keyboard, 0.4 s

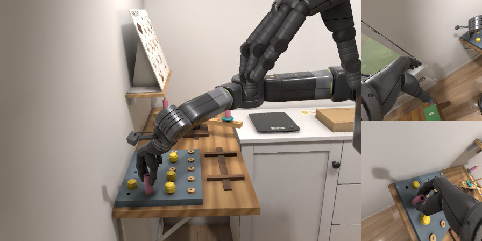R -118 455 771, -7 100 -5, -57 0 82, 18, tips 15 28 124, 24 61 125, 6 61 125, -10 40 65, -21 39 59. L 135 84 345, 0 100 0, 100 0 -8, 96, tips 15 12 123, 21 -106 124, 4 -106 125, -13 -107 122, -28 -104 102. Base. Camera 526, -2 34 94, 100 5 0

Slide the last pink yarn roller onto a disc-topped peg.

R> d4 r20 w3 x16 thumb 0 3 -1 index 0 -4 -1 middle 1 -3 -1 ring 0 0 -3 little 0 0 -3
